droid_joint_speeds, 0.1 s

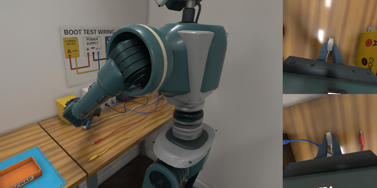R joints 28 58 -44 82 41 -85 -71, 425 -508 848, -3 -39 -92, -100 1 2, 16. L joints 45 12 -64 73 28 -104 -46, 478 129 839, 4 38 -92, 100 -10 0, 16. Torso joints 492. Base. Camera -241 535 1359, 59 -71 -39, -75 -66 4

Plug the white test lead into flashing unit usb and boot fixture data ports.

[0.01, 0.17, -0.06, 0.69, 0.00, -0.15, -0.23, 1.00, 0.09, -0.01, 0.01, 0.19, 0.05, -0.20, -0.06, 1.00, 0.000, 0.000, 0.000, 0.00]
